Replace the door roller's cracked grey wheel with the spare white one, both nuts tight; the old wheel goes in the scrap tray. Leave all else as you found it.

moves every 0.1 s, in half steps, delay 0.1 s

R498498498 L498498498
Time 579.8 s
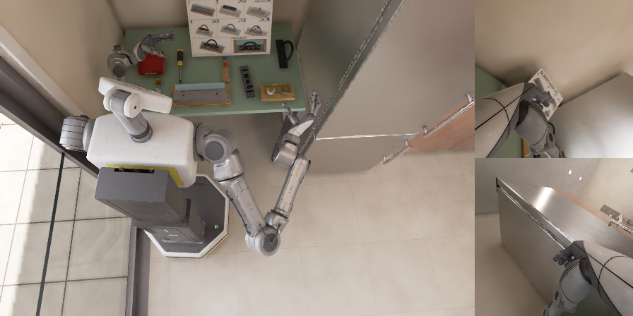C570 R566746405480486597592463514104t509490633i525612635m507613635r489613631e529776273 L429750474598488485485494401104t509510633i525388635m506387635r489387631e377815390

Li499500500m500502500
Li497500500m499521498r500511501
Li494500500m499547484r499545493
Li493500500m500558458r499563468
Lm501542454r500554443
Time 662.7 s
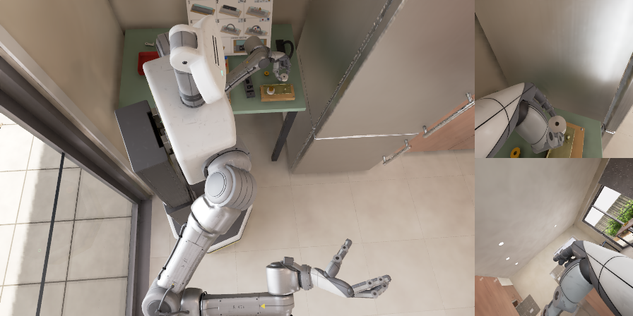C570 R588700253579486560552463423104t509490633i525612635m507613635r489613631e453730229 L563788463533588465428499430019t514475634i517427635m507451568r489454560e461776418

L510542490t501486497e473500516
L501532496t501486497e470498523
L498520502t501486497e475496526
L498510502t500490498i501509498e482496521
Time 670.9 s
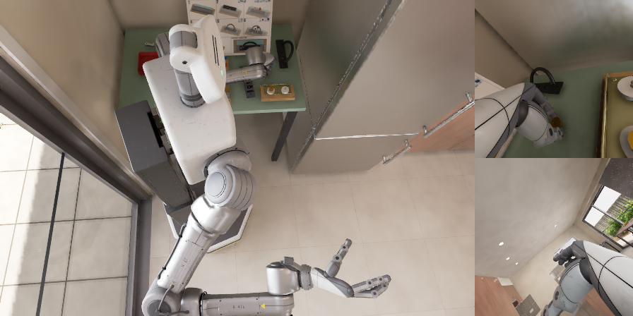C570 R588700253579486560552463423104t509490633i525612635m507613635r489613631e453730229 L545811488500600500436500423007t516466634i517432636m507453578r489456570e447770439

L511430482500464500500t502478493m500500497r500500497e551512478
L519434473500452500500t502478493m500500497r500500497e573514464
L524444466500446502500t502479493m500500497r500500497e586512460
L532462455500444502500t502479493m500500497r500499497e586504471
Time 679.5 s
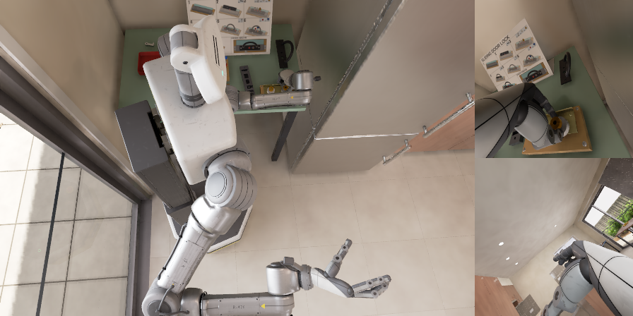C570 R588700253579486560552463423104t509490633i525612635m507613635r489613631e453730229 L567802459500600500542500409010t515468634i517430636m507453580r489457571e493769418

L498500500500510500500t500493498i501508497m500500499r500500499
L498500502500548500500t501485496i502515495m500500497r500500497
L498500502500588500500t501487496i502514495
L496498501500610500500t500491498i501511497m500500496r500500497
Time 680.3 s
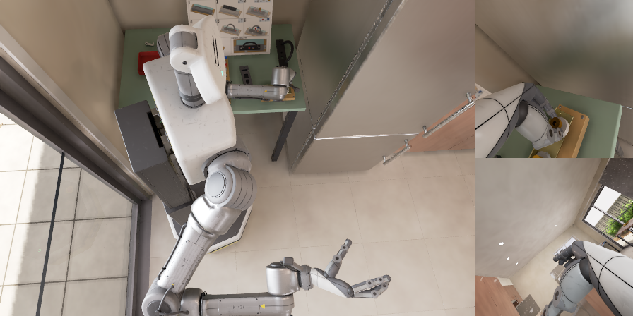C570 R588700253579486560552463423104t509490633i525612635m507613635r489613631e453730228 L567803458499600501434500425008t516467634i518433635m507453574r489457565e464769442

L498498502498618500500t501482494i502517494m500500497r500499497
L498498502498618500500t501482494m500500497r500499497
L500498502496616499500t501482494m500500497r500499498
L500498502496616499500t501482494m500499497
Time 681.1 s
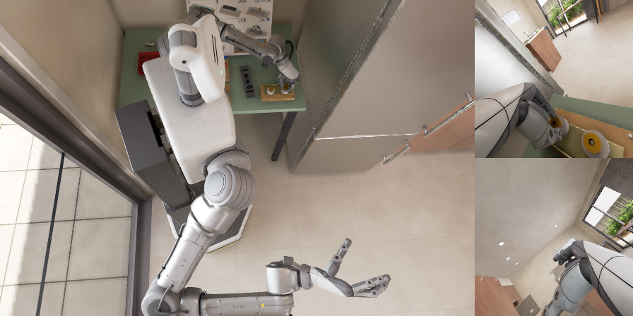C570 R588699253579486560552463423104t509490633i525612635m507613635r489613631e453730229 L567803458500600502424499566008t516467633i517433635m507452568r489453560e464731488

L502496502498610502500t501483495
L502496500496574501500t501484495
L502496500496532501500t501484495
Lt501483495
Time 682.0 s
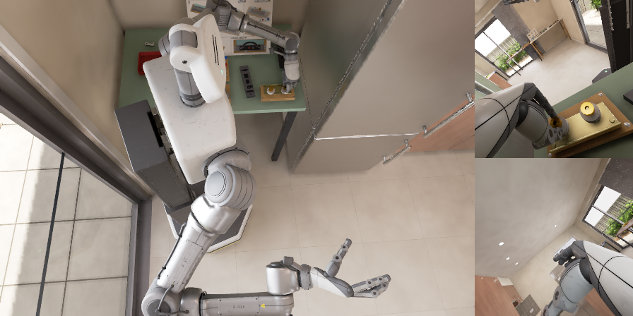C570 R588700253579487560552463423104t509490633i525612635m507613635r489613631e453730229 L567803459500600499478500598009t516467634i517432635m507452568r489453560e483723489

L500498500502494500500t500501500i500499500
L500498500500458500500
L498500502500414498500t500502500i500498500
L494500501500392498500t500503500i500497500e400532501
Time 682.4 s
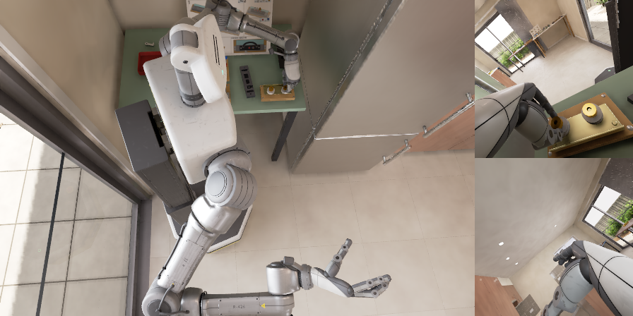C570 R588700253579487560552463423104t509490633i525612635m507613635r489613631e453729228 L567803459499600500459499591012t515469634i517430635m507452568r489453560e476724491

L494498497500388498500i500497500e398572470
L499498496498386498500t500501500m500500501r500501501e408608437
L501498496501386496500t500501500m500501506r500502505
L500498498503384496500t500501500m500502508r500501506
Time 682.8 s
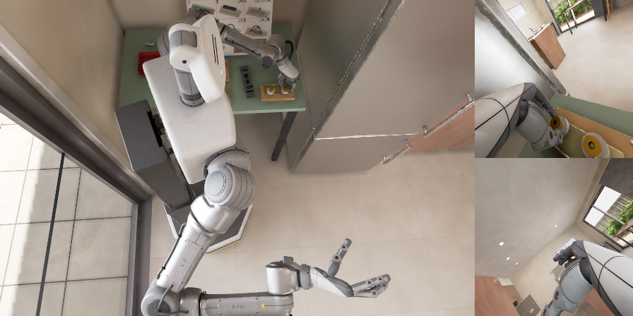C570 R588699253579486560552463423104t509490633i525612635m507613635r489613631e453730229 L567803459498600499406499534016t515471634i517427635m507452569r489454561e458742480

L498498500503382496500m500502508r500501506
L498500502502382498500t500501500i500499500m500500505r500501506
L498500500504382499500i499499500m500499504
L498498500504382501500m500500502r500501503
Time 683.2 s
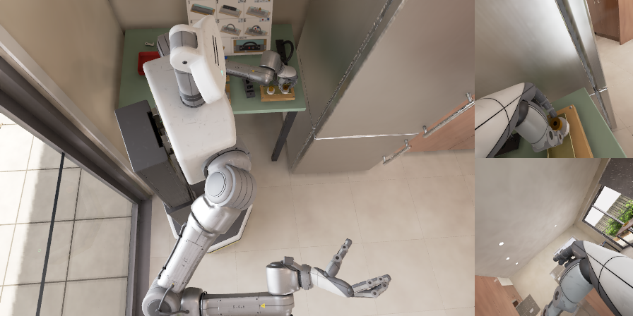C570 R588700253579487560552463423104t509490633i525612635m507613635r489613631e453730229 L567803459500600498407499462016t515472634i517426636m507454577r489456568e456761459

L496500499504382501500m500500502
L498500498502384502500e595522397
L498500498502384502500
L498500500504382503500e614492419
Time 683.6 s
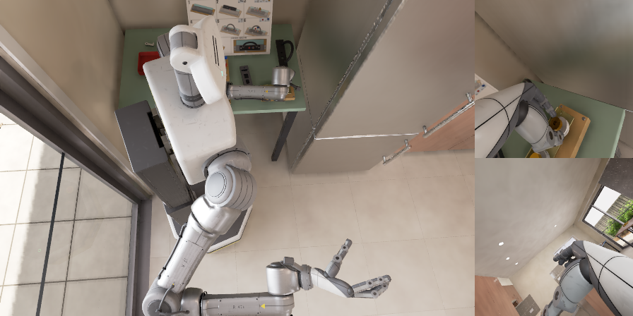C570 R588700253579486560552463423104t509490633i525612635m507613635r489613631e453730229 L567802459501600498476499403017t515472634i516425636m507454580r489456571e477771429

L498500500502386502500
L498498498502422502500e583482442
L496498497501466504500
hold
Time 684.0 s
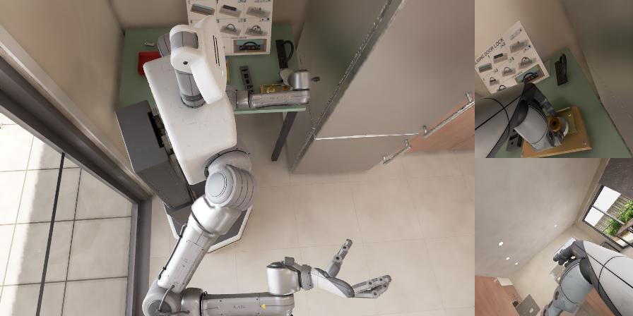C570 R589700253579487560552463423104t509490633i525612635m507613635r489613631e453730229 L567803458501600499541499409017t515472634i516425636m507453580r489456571e494769417

hold
hold
hold
Lt500499501i500503500
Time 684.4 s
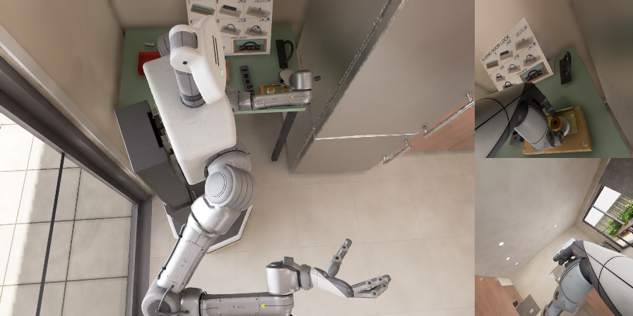C570 R588700253579486560552463423104t509490633i525612635m507613635r489613631e453730229 L567802459500600500542500409017t515472634i516425636m507453580r489456571e494769417

Lt500496501i500506500
hold
Lt501494500i500506500
Lt501494500i500501500
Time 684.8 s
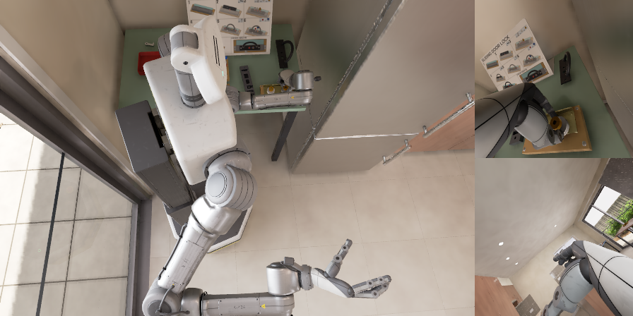C570 R588700253579487560552463423104t509490633i525612635m507613635r489613631e453730229 L567802458500600500542500409012t515470635i516429636m507453580r489456571e494769417

L498500500500502498500t500498499i500503499
Lt501492497i502510497m500500499r500500499
L498500502500508500500t501485495i503518495m500500497r500500497
L498500502500546500500t502480493i504522492m500500496
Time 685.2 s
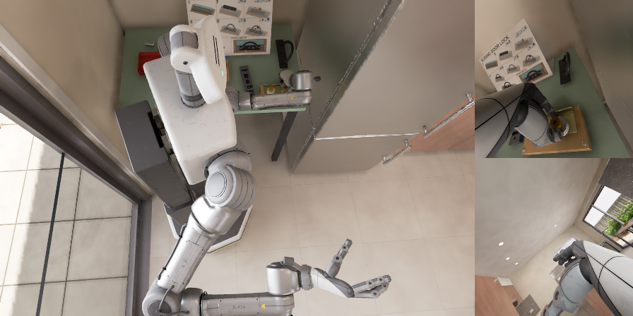C570 R588700253579486560552463423104t509490633i525612635m507613635r489613631e453730229 L567803458500600500541500409009t516467634i516430636m507453580r489456571e493769417

L498498502500588500500t502480494i503521493r500500497e414520552
L498498502500610500500t502481494m500500497r500500497
L498498502498616500500t502481494m500500497r500500497e390502592
L498498502498616498500t501480493m500500497r500500497
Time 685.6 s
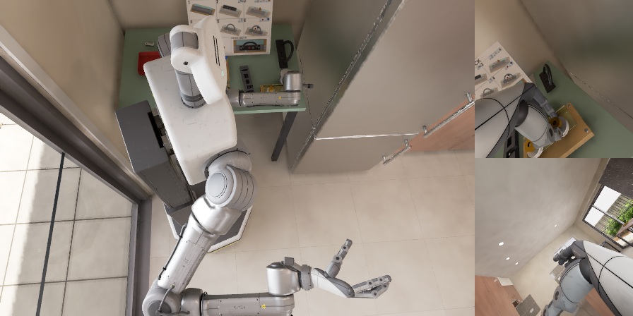C570 R588700253579486560552463423104t509490633i525612635m507613635r489613631e453730229 L567803459499600501490501401007t516466634i516433635m507453576r489456567e479772426

L498500502498616498500t501480493m500500497r500499497e405470615
L498498502498616498500t501480494m500500497r500499497
L500498502498616500500t501480494m500500497r500499497
L500498502496616499500t501480493m500500497r500499498
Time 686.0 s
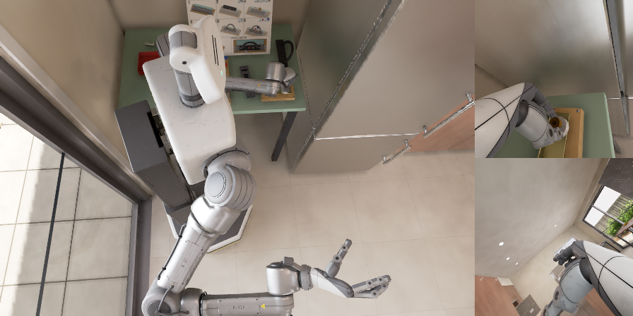C570 R588700253579486560552463423104t509490633i525612635m507613635r489613631e453730228 L567803458499600501419500441007t516466634i517433635m507453572r489456563e460766449

L500498502496616499500t502480493m500499497e488386648
L500498502496616499500t502480493r500498499
L500498502496614499500t502480494i503518494m500499499
L499498504496610501500t502480494e576376589
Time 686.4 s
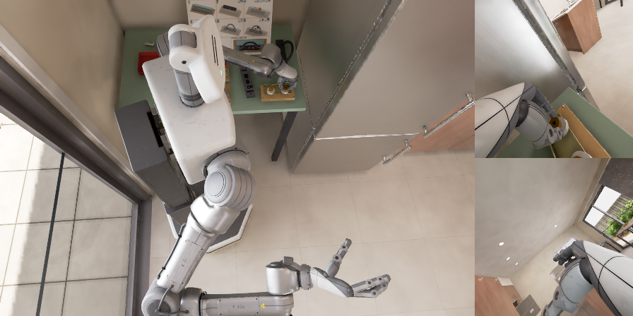C570 R588699253579486560552463423104t509490633i525612635m507613635r489613631e453730228 L567803458499600502402499522008t516467634i517433635m507452568r489454561e457744478

L501498506496608501500t502480494
L501498504498612502500t501480493i503519493
L502496502498608502500t501480494
L502496500496574501500t501481494
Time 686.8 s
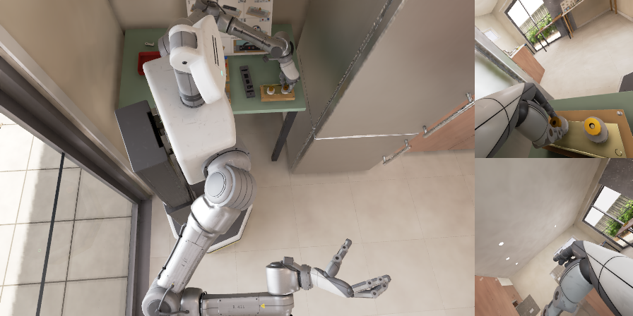C570 R588700253579486560552463423104t509490633i525612635m507613635r489613631e453730229 L566803458500600502447499585008t516466634i516432635m507452568r489453560e474725491

L502496500496532501500t501481494
L502496500t501480493
Lt501480493
Lt501484495i502515495
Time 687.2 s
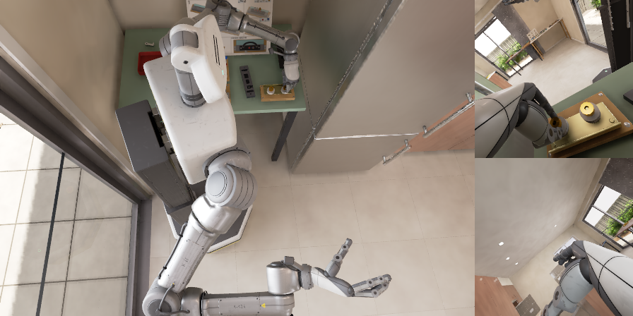C570 R588700253579486560552463423104t509490633i525612635m507613635r489613631e453730229 L566803458500600500478501598008t516466634i517433635m507452568r489453560e483724489

Lt500494499i501506499
Lt500501500i500499500
hold
L500498500502494500500t500501500
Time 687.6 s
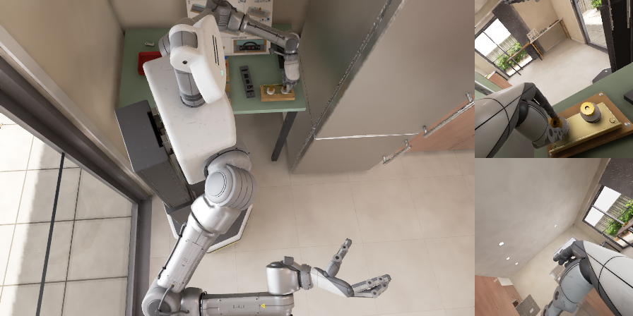C570 R588700253579487560552463423104t509490633i525612635m507613635r489613631e453730229 L567803458500600500478500598010t515468634i517431636m507452568r489453560e483724489

L500498500502456500500i500499500
L498500502502414500500t500502500i500498500
L496500501500392498500t499505500i500495500m500500502r500501503e403532499
L494498497499390496500i500495500m500501507r500501505e398574468
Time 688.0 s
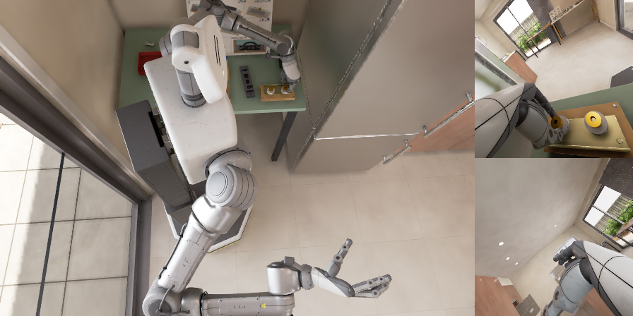C570 R588700253579487560552463423104t509490633i525612635m507613635r489613631e453730228 L567803459498600501434498575014t515471634i516429635m507452568r489453561e471726491

L497498495499388496500t500502500i500497500m499502508r500501506
L500498498501386496500m499501508r500501506e425626406
L502498498503382496500m500500502r500501505
L498498500502380498500m500500502r500502504
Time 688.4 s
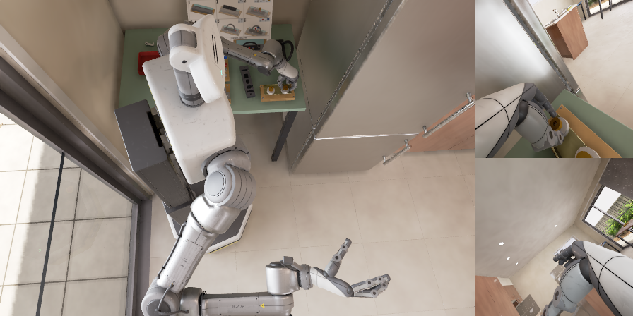C570 R588700253579487560552463423104t509490633i525612635m507613635r489613631e453730228 L567803458499600499401499514017t515473634i517425636m507454577r489455568e458743480

L498498502502382498500m500500502
L498500502502382498500
L498500500504382501500m500499502r500500501
L496500499504382503500e583546373
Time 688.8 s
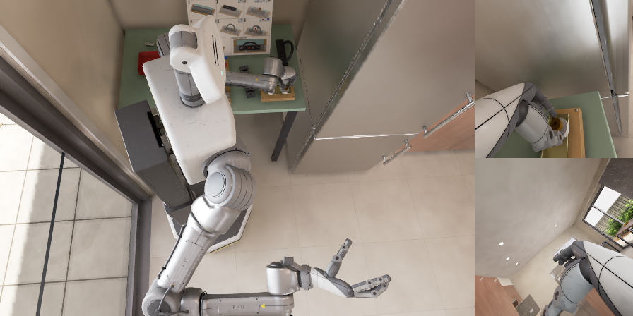C570 R588700253579487560552463423104t509490633i525612635m507613635r489613631e453730229 L567803459501600498424499435017t515473634i517425636m507454579r489457571e459766451

L498500498504382503500e597522399
L498500500504384503500m500500501
L498500500502384502500e612492418
L498500500502386502500
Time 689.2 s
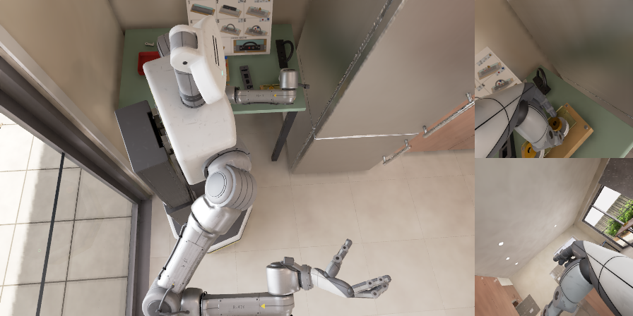C570 R588700253579487560552463423104t509490633i525612635m507613635r489613631e453730229 L567803459501600499497499400017t515473634i517425636m507453580r489456571e478772428

L498498498502420502500e583480442
L497498495502466502500
L494498499502492502500
hold
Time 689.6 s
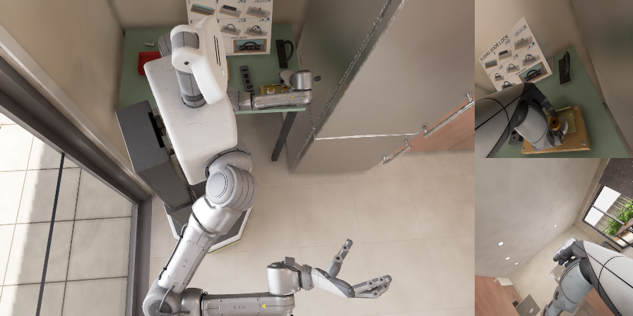C570 R589700253579487560552463423104t509490633i525612635m507613635r489613631e453730229 L567803458501600500542499409017t515473634i517425636m507453580r489456571e493769417

Lt500499500i499501500
Lt501495500i500505500
L500500502
Lt501495500i500506500
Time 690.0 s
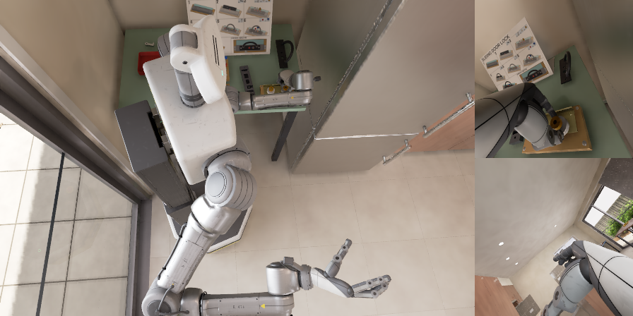C570 R588700253579487560552463423104t509490633i525612635m507613635r489613631e453730229 L567803458500600500542500409013t515470634i516428636m507453580r489456571e494769417

L495498503t501496500i500501500
L496498501500502500500t500499499i500503499
Lt501491497i502510497m500500498r500500498
Lt501484495i502517495m500500496r500500497
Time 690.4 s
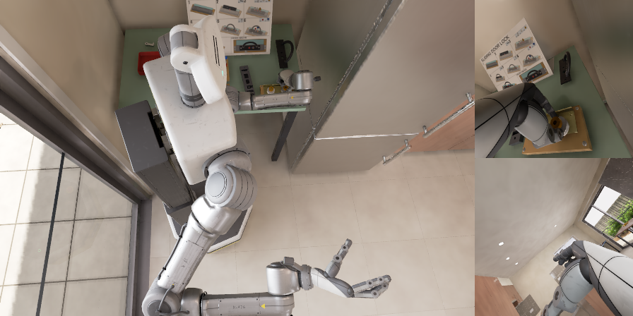C570 R588700253579486560552463423104t509490633i525612635m507613635r489613631e453730229 L567803459500600500541500409010t516468634i517430635m507453580r489456571e494769417

L498498502500504498500t502480494i503520494r500500497
L498498502500538498500t502481494m500500497r500500497
L498498502500582500500t502480494m500500497r500500497
L496498501500608500500t502481494m500500497r500500497e396518571
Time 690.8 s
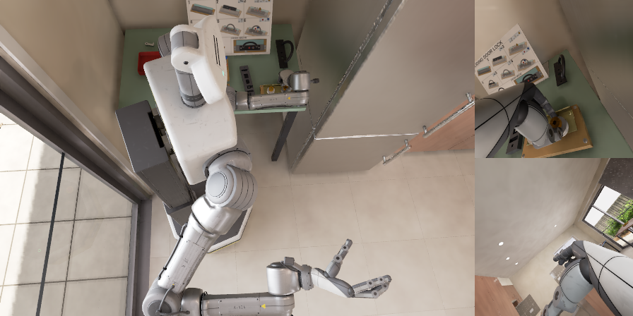C570 R588700253579486560552463423104t509490633i525612635m507613635r489613631e453730229 L567803459500600500514500401007t516466634i517432635m507453575r489456567e486771421

L496498501498614500500t502481494m500500497r500500497
L497500504498616500500t502481494m500500497r500499497e395490601
L498500502498616498500t502481494m500500497r500499497
L498498502498616498500t502481494m500500497r500499497e413454627
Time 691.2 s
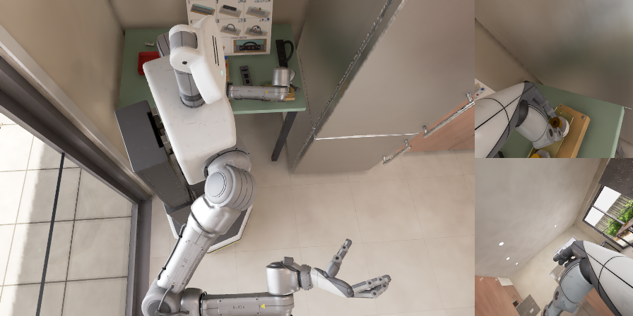C570 R588700253579486560552463423104t509490633i525612635m507613635r489613631e453730228 L567803458499600501437500423007t516466634i517433635m507453572r489455563e465770441

L498498502498616498500t502481494m500500497
L498500502496616499500t502481494m500499497r500499498
L500498502496616499500t502481494
L500498502496616499500t502481494r499498499
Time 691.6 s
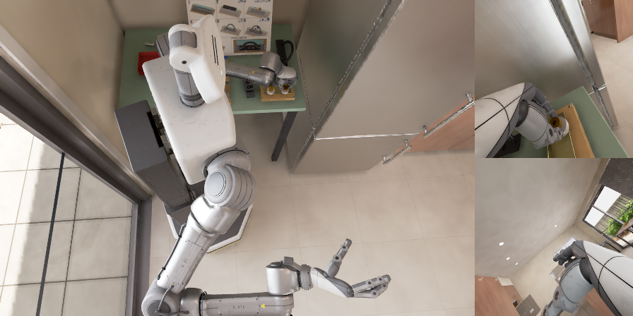C570 R588700253579486560552463423104t509490633i525612635m507613635r489613631e453730228 L567803458499600501401499485008t516466634i517432635m507452568r489455561e456759462

L500500502496616499500t502481494
L499500504496612501500t502481494e572370598
L499500504498610502500t502481494
L499500504498610502500t502481494
